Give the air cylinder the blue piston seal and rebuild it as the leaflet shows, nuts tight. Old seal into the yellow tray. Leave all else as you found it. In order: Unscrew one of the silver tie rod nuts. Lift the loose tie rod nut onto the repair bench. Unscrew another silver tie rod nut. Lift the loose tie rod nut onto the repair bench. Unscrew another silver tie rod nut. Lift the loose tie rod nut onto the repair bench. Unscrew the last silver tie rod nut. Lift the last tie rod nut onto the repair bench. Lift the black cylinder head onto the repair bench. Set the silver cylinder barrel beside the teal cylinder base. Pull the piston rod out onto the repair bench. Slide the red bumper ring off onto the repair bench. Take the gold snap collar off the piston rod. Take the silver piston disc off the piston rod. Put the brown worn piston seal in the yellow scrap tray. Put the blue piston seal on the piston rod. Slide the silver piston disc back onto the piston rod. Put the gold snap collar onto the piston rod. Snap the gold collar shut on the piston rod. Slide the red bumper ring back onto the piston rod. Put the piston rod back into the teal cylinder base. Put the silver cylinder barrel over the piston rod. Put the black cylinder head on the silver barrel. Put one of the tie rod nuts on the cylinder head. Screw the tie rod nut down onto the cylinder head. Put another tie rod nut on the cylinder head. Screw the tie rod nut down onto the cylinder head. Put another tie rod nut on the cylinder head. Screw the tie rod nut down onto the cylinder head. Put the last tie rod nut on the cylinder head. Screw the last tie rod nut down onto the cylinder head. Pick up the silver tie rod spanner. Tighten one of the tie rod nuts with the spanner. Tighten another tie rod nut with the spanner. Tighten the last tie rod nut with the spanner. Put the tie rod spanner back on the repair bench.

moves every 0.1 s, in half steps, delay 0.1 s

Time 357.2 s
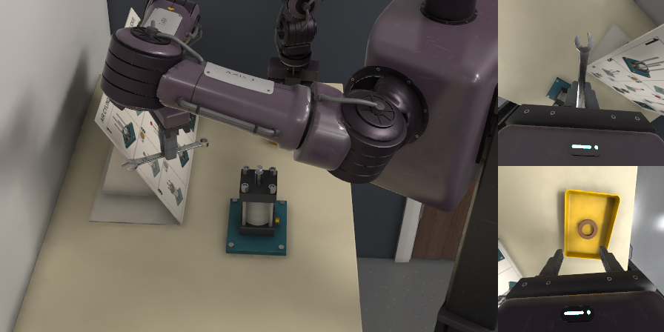C540 R531768611500600500599500487070e592656622 L470734533499600501449499586012e470640462

L573492531500424500500e515488549
L570498529500424500500e514494547
L565500529502422499500e510508544
L559504525502422499500e514502543
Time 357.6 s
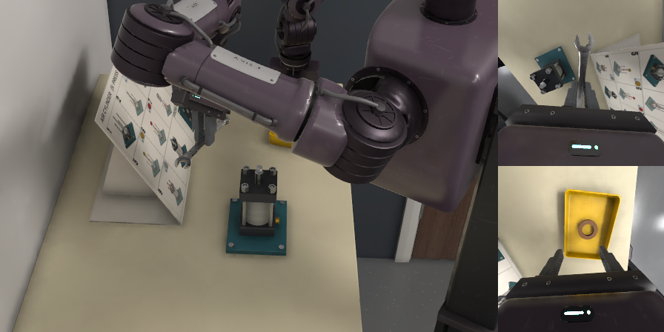C540 R531768611500600500599500487070e592656622 L486732541499600500410499544012e473637472

L550506521499424498500e513504541
L542506519501424497500e508514532
L534508514502424499500e510506527
L523512506500424500500e507508521
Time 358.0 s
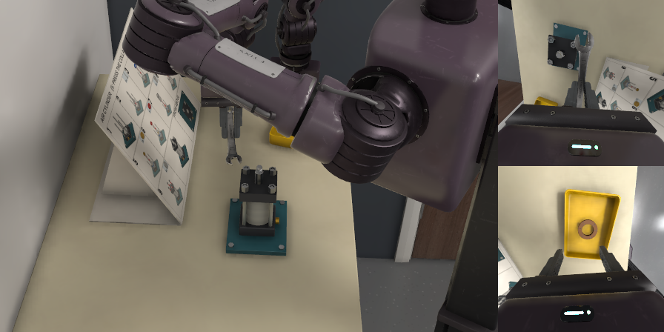C540 R531768611500600500599500487070e592656622 L498734547500600500401500486012e476639480

L515512503500428500500e501516515
L507506501502456499500
hold
L500498496500498500500
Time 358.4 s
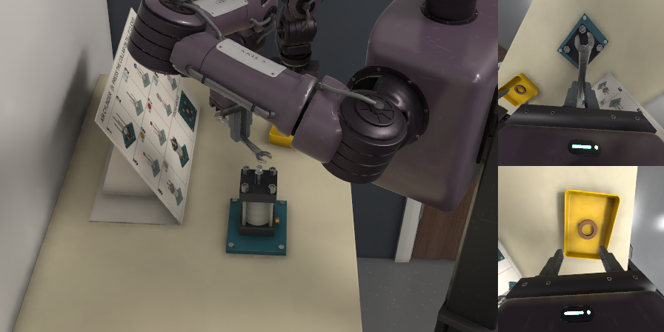C540 R531768611500600500599500487070e592656622 L501736548500600501419500442012e476641483

hold
hold
L514502509500524500500
L528506523500548500500
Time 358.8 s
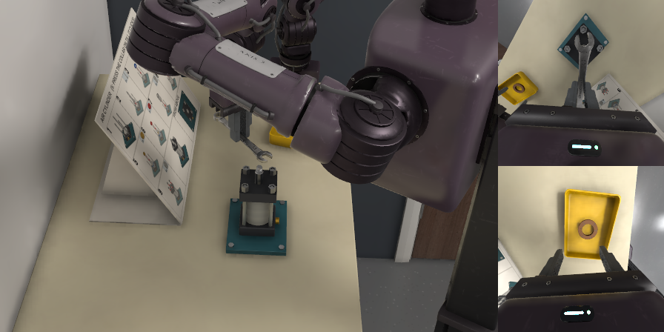C540 R531768611500600500599500487070e592656622 L501736548500600500419500441012e476641483

L547512541500556500500
L561518551501558502500
L566528556501560502500e550506573
L559536552500558500500e553510569
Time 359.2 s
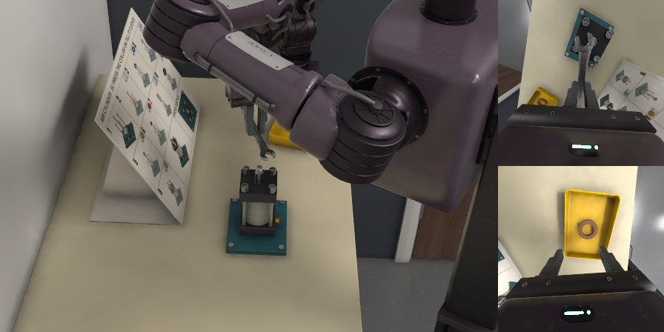C540 R531768611500600500599500487070e592656622 L511739557500600500403500478012e483642494

L540540533502548499500e540516549
L521540514502536499500
L505524502503520501500
hold
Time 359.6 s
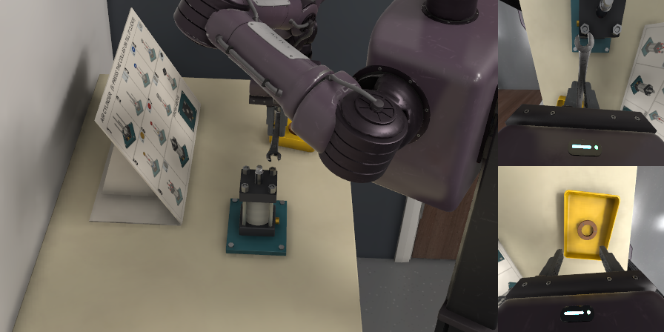C540 R531768611500600500599500487070e592656622 L520748566500600500401500515012e491644505

L500498496500500500500
hold
hold
L503504496500502500500
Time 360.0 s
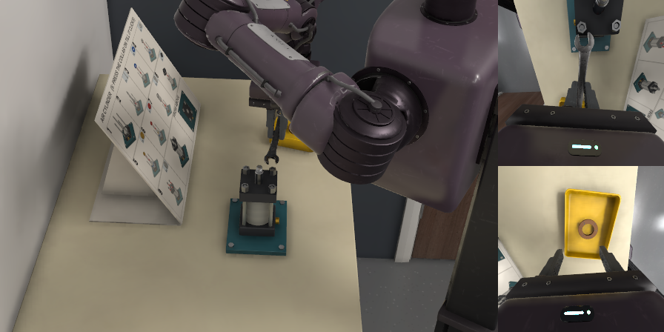C540 R531768611500600500599500487070e592656622 L520749566500600501402500518012e491645506

L503510494
L503514494
L502514495
L502508495
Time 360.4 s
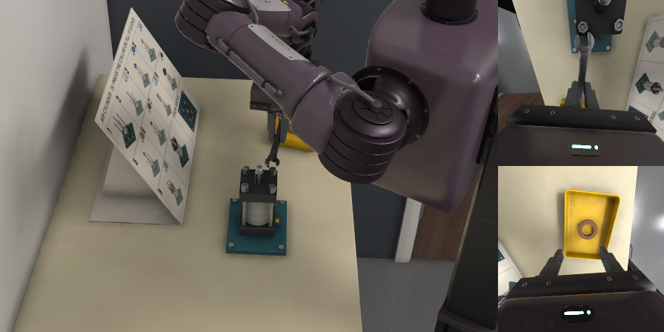C540 R531768611500600500599500487070e592656622 L521752565500600500402500519012e492646506

L502502492
L500500491
L496498493
L496498493500498500500
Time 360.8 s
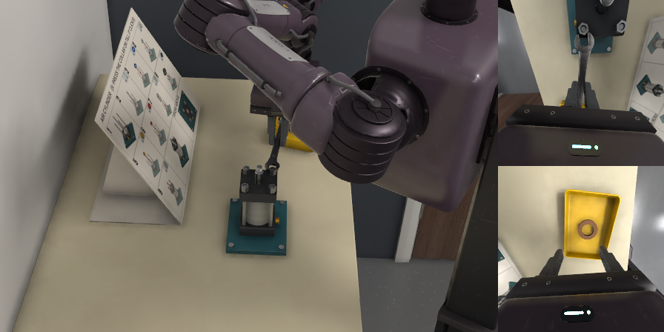C540 R531768611500600500599500487070e592656622 L520753564500600501402500519012e491647506

L494498494500494500500
L492498493500490500500
L492498493500488500500
L494498494500492500500
